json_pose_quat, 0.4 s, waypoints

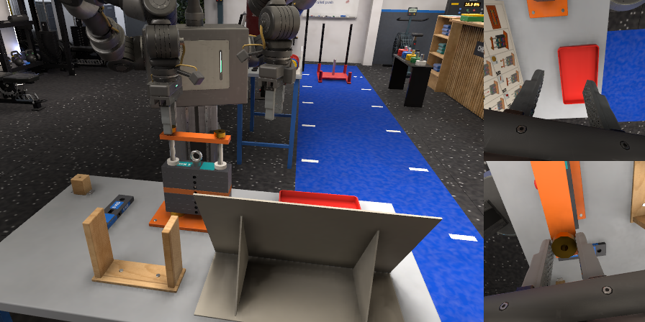R 498 -112 280, 0 0 -100, 95 -32 0, 29. L 551 148 324, 0 0 -100, -79 61 0, 50. Base. Camera 1349 -108 591, -88 19 -44, 21 98 1
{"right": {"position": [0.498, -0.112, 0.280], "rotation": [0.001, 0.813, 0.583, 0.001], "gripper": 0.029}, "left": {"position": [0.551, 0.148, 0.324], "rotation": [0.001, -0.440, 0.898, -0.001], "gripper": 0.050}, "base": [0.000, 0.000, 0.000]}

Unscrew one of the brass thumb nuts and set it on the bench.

{"right": {"position": [0.498, -0.112, 0.281], "rotation": [0.000, 0.423, 0.906, 0.002], "gripper": 0.021}, "left": {"position": [0.551, 0.149, 0.323], "rotation": [0.001, -0.445, 0.895, -0.001]}}
